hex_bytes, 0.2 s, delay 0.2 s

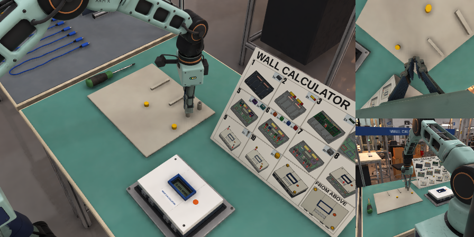R 31 736 746, 0 100 1, -17 -1 98, 8. Base. Camera 790, 0 73 68, 100 0 0

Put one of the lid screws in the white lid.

7FF80175D800800800F48800800800
